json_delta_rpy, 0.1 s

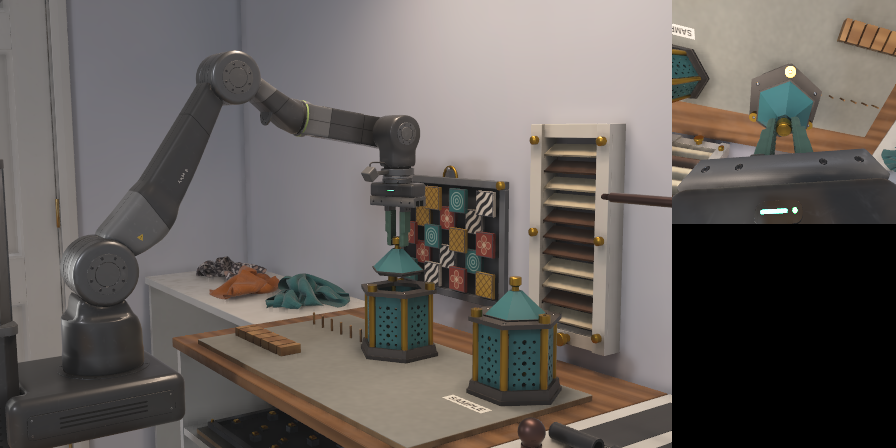R 667 -91 1074, 0 0 -100, -31 95 0, 21. Base. Camera -365 -1486 1325, 53 84 -12, 85 -53 -1

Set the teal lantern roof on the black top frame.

{"arm": {"position": {"x": -0.3, "y": 0.6, "z": -2.1}, "grip": 0.10}}
